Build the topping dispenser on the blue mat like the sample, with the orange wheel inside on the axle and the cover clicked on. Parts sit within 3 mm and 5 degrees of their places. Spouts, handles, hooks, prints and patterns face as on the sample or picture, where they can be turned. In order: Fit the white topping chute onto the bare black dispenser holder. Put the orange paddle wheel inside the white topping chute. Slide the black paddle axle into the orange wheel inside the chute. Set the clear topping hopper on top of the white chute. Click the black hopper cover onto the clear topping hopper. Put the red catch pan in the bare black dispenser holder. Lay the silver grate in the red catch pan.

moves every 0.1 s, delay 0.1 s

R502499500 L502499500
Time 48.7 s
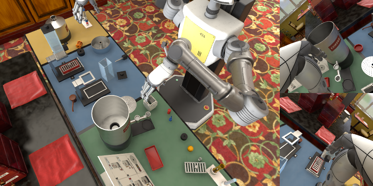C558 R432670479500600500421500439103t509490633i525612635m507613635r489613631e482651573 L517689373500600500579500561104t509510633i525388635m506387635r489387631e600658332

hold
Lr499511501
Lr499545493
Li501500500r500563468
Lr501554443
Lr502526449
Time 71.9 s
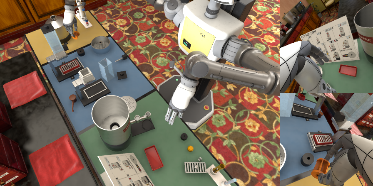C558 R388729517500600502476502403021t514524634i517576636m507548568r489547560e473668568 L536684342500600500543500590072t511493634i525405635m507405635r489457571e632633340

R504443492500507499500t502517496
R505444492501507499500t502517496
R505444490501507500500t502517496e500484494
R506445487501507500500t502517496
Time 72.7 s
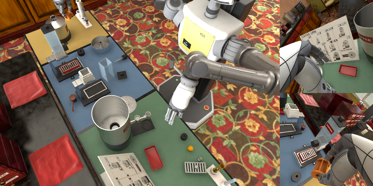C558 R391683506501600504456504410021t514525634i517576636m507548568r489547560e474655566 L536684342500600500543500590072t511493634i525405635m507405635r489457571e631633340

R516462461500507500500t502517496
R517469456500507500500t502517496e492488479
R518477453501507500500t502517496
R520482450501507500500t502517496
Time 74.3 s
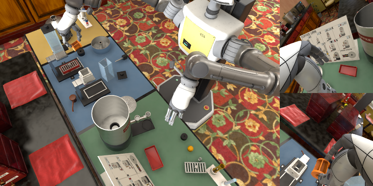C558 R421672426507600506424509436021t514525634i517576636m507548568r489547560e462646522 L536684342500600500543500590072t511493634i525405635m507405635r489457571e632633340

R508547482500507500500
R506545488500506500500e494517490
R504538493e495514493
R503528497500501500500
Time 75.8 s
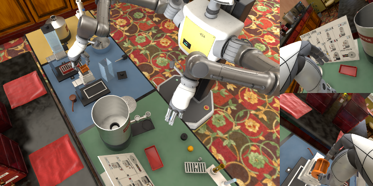C558 R425700416508599506417511445021t514525634i517576636m507548568r489547560e458657516 L536684342500600500543500590072t511493634i525405635m507405635r489457571e632633340

R500501500
R498503500499500501500
R497504501
R497504501
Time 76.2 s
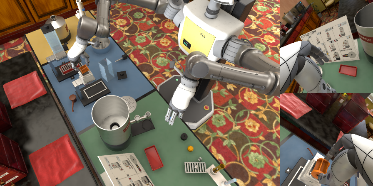C558 R425701416508600506417510445021t514525634i517576636m507548568r489547560e458658516 L536684341500600500543500590072t511493634i525405635m507405635r489457571e632633340

R498504501
R499504501499500501500
R502504503497500505500
R506506504494500508500
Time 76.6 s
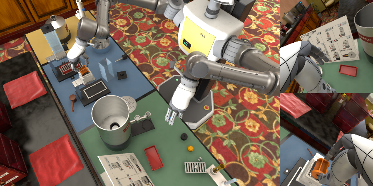C558 R424703416506600505417508445021t514525634i517576636m507548568r489547560e458659516 L536684341500600500543500590072t511493634i525405635m507405635r489457571e632633340

R507510503495500507500
R504514502
R502513501
R501509500
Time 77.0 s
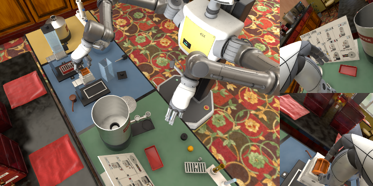C558 R425708417499600499417498445021t514525634i517576636m507548568r489547560e457662521 L536684342500600500543500590072t511493634i525405635m507405635r489457571e632633340

R501504501
hold
hold
hold
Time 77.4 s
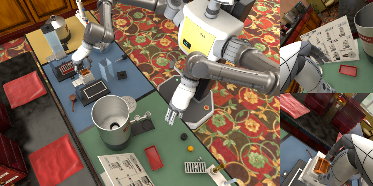C558 R425710417499600499417499445021t514525634i517576636m507548568r489547560e457664521 L536684342500600500543500590072t511493634i525405635m507405635r489457571e632633340

Rt502512498i501487497
Rt501504499i500495499
Rt500499500i500501500
hold
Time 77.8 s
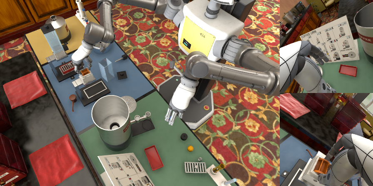C558 R425710417499600499417499445022t514523634i516576636m507548568r489547560e457664521 L536684342500600500543500590072t511493634i525405635m507405635r489457571e632633340

Ri500501500
Rt500499500i500501500
Rt500497500i501503500
Rt499493500i500508500m500499504r500499503
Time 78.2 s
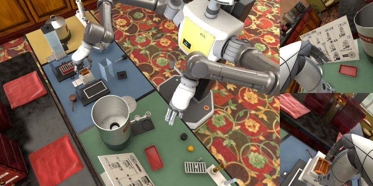C558 R425710417499600499417499445025t514522634i517578636m507548568r489547560e457664521 L536684342500600500543500590072t511493634i525405635m507405635r489457571e632633340

Rt499495500m500499507r500497506
Ri499504500m500498508r500497507
R501497501m500500507r500498507
R501484501i500499500m500500505r500499505
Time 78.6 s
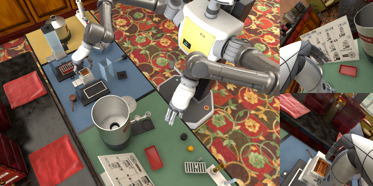C558 R425710417499600499417499445033t513517634i516586636m507546575r489544567e457664521 L536684342500600500543500590072t511493634i525405635m507405635r489457571e632633340

R501471501
R501468501m500500502r500500502e503485495
R501473500e503487496
R501484501e502492497
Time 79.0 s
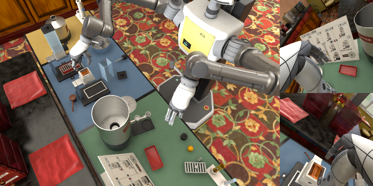C558 R425700417499600499417499445033t513516634i516585636m507547580r489543571e458659521 L537684342500600500543500590072t511493634i525405635m507405635r489457571e632633340

hold
R500499501
hold
hold
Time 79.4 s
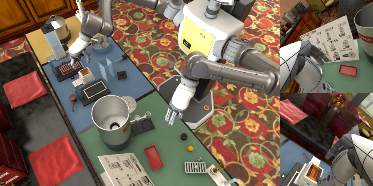C558 R425697417499600499417499445033t513516634i516585636m507547580r489543571e459657520 L536684342500600500543500590072t511493634i525405635m507405635r489457571e632633340

Rt500498501i501504501m500500505
Rt498489502i503513502m499501522
Rt497481501i505518501m498523545
Rt497478498i506522498m500558548
Rt498484497i506515497m501561531
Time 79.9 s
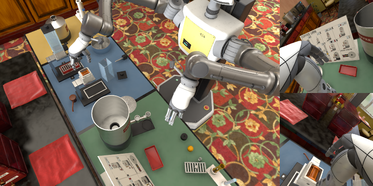C558 R425697417499600499417499445051t511506636i519597638m506549604r489543571e459657520 L536684342500600500543500590072t511493634i525405635m507405635r489457571e632633340

Rm502542510
Rm501518500
Ri501501500
hold
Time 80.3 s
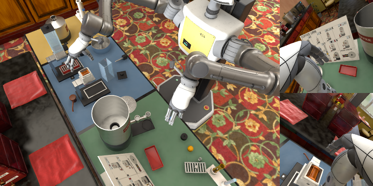C558 R425697417499600499417499445103t509491633i525612635m507610636r489543571e459657520 L536684342500600500543500590072t511493634i525405635m507405635r489457571e632633340

B500502499
B501509496
B501518491
B502528486
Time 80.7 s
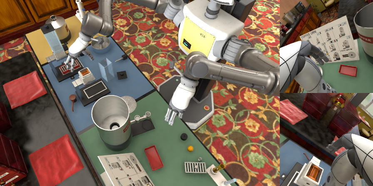C558 R425697417499600499417499445103t509490633i526612635m507613635r489543571e460657520 L536684341500600499543500590072t511493634i525405635m507405635r489457571e632633339

B503537481
B504546477
B504553473
B505559470
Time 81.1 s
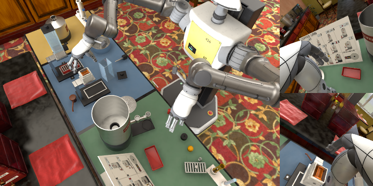C558 R430697413499600499414499449103t509490633i526612635m507613635r489543571e470657515 L537684332500600500548500588072t511493634i525405635m507405635r489457571e632633325

B506564468
B506567467
B506569465
B507570465
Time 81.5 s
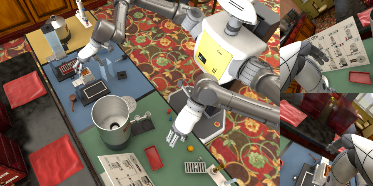C558 R439697407499600499409499458103t509490633i526612635m507613635r489543571e488657505 L538684316500600500556500583072t511493634i525405635m507405635r489457571e631633300

B507569465
B506567466
B505564467
B505559470
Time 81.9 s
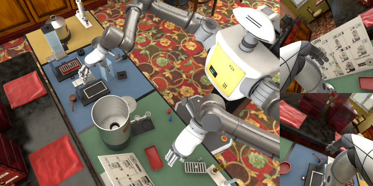C558 R447697399499600500405499467103t509490633i526612635m507613635r489543571e506657491 L536685299500600500564500577072t511493634i525405635m507405635r489457571e627633273

B505553473
B504547477
B503539481
R501499502 B502530485
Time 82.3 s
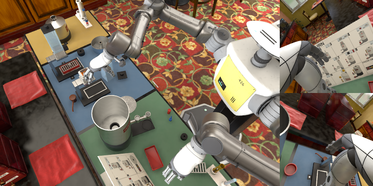C558 R453697392499600500403499475103t509490633i526612635m507613635r489543571e519657480 L534685285500600500570500571072t511493634i525405635m507405635r489457571e623633252

B502520490
B501510495
hold
hold
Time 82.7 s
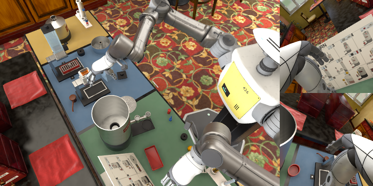C558 R456697389499600500402499478103t509490633i526612635m507613635r489543571e524657475 L532685279500600500572500569072t511493634i525405635m507405635r489457571e620633244

hold
hold
R502499502500501500500t500501501
R504500517500505499500t501507501i500496501m500496500
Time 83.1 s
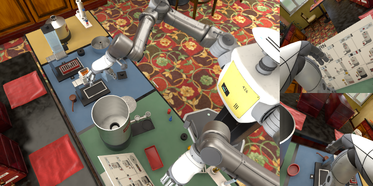C558 R455697390499600500402499478103t509490633i526612635m507613635r489543571e524657475 L532684280500600500572500569072t511493634i525405635m507405635r489457571e620633244

R507501535500510498500t502510501i500493501m500493500
R510504547500514497500t502510500i500490500m500490500
R511508552501515496500t501507500i500490499m500489500
R510510553501516496500i500491499m500489500
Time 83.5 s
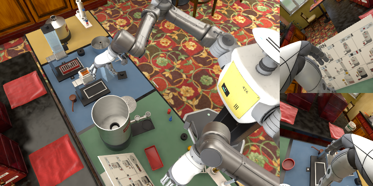C558 R458698402501600500400501491090t510499635i525605636m507606635r489543571e528657483 L532684280500600500572500569072t511493634i525405635m507405635r489457571e620633244

R510511553500516496500t500502498i500491500m500489500e519499526
R511512552500516496500t501505500i500490500m500489500e520499525
R511512552500516496500t501508500i500489500m500489500e520501524
R511513553500516496500t502510500i500495500m500495500e520502523
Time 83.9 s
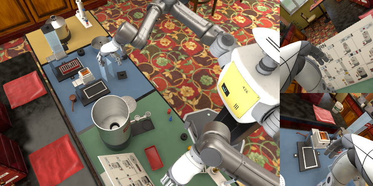C558 R462703424506600499401506514072t511504634i525592635m507592635r489543571e537657495 L532684280500600500572500569072t511493634i525405635m507405635r489457571e620633244

R510513552499516497500t502511500i500495500m500496500e520501521
R510513552499516497500t500504500m500497500r500500499
R511514551499516496500t500499500i500499500m500499500r500501500
R511516551499516496500t500501500i500499500m500499500r500500501
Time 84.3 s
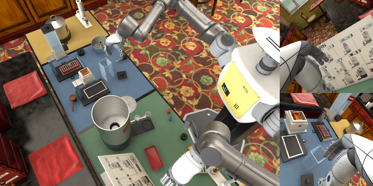C558 R466709447510599495408512537053t513515634i525585635m507585635r489543571e547657506 L532684280500600500572500569072t511493634i525405635m507405635r489457571e620633244

R510517550499516497500t500503500i500499500m500499500r500500501
R510519550499516497500t501510499i500496500m500496499r500500498
R510522549498516497500t500502500i501500500m501500500r500500499
R510527545498516497500i500501500m500501500
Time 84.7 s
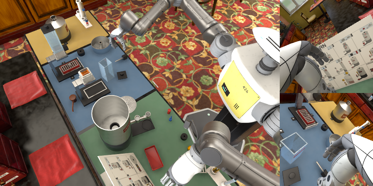C558 R470717468514598490420517557049t513518634i525583635m507583635r489544571e556658513 L532684280500600500572500569072t511493634i525405635m507405635r489457571e620633244

R509532540498516498500r500500501
R507539533498516498500r500500501
R506544526498516498500
R504544517498513498500
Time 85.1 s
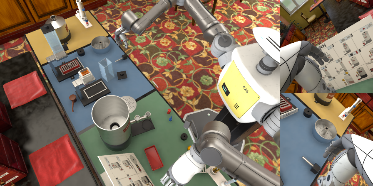C558 R473731485515597482437523574050t513517634i525584635m507584635r489544571e562661517 L532684280500600500572500569072t511493634i525405635m507405635r489457571e620633244

R503541510499510499500e491510497
R502532505e490509496
R501523501500502501500e493507497
R502512500
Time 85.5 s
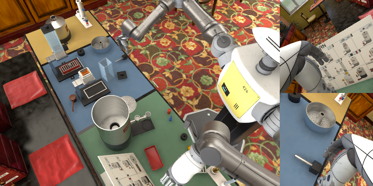C558 R474748491514597478449526582050t513517634i525584635m507584635r489544571e559665517 L532684280500600500572500569072t511493634i525405635m507405635r489457571e620633244

hold
hold
R501498499
hold
hold
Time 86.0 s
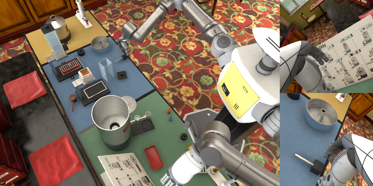C558 R474752491513597478449526582050t513517634i525584635m507584635r489544571e559666516 L532684280500600500572500569072t511493634i525405635m507405635r489457571e620633244

R501498499
R501498498
hold
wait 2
R499511499500496499500
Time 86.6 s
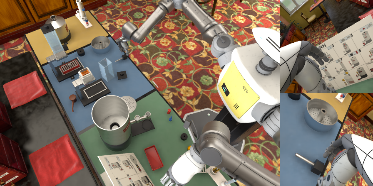C558 R474752490513597478449526582050t513517634i525584635m507584635r489544571e558666516 L532684280500600500572500569072t511493634i525405635m507405635r489457571e620633244

R497523499500492499500t500502500i500499500m500499500
R498525499t500503500
R500519500t501508499i500496499m500496499r500500498
R501510500t500501500i501500500m501500500r500499500
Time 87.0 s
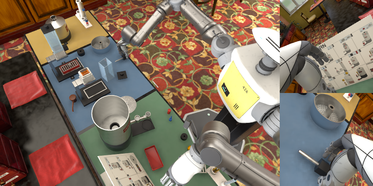C558 R473760490516596479444526578047t513519634i525583635m507583635r489544571e556669515 L532684280500600500572500569072t511493634i525405635m507405635r489457571e620633244

Rt500505500i500497500m500498500r500500499
Rt499497501i500500501m500500501r500500501
Rt500500501
Rt500502500i500497500m500496500
Rt501505500i500495500m500493500
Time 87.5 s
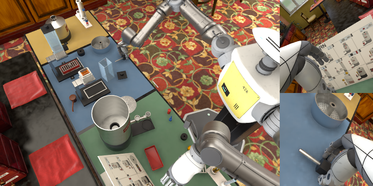C558 R473762490516596479444526578043t514521635i526581636m507581635r489543571e555670515 L532684280500600500572500569072t511493634i525405635m507405635r489457571e620633244

Rt501506500i500495500m500495500
Rt501505500i500495500m500495500
Rt500500499i500495500m500498500
Rt500505499i500497499m500497499
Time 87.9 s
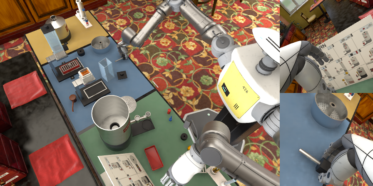C558 R473762490515597479444526578033t514526635i526576636m507575636r489543571e555670515 L532684280500600500572500569072t511493634i525405635m507405635r489457571e620633244

Rt502517496i499493498m500493497r500500498
Rt503529492i498489497m499489496r500500497
Rt503531489i498487496m499487495r500500497
Rt503530490i498486496m499486495r500500497
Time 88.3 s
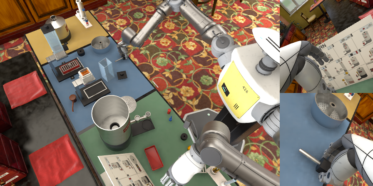C558 R473762490515597479444526578030t515528634i525574635m507574635r489543569e555670515 L532684280500600500572500569072t511493634i525405635m507405635r489457571e620633244

Rt503528490r500500497
Rt502527491m500487495r500500497
Rt502526492i499486497m500487496r500500497
Rt502525492i499487497m500488496r500501497
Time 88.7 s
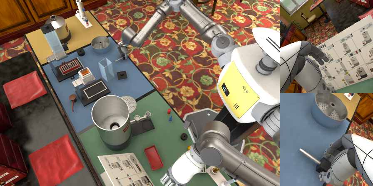C558 R473762490515597479444526578029t515528634i525574635m507574635r489544565e555670515 L532684280500600500572500569072t511493634i525405635m507405635r489457571e620633244

R501496499t501523493i499488497m500489496r500501497
R501481499t501522493i499489497r500501497
R500464497t501521494i499490497m499490497r500501498
R500452493t501520495i499490498
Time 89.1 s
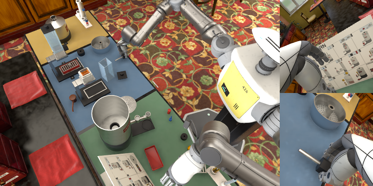C558 R473757490515597479444526578030t515528634i526574635m507574635r489545562e556669516 L532684280500600500572500569072t511493634i525405635m507405635r489457571e620633244

R498447488t501520495m499491497r500502499
R497446486t501520494
R496447484499500499500t501520494m500491497
R496447483t501519495i499491498e493486492
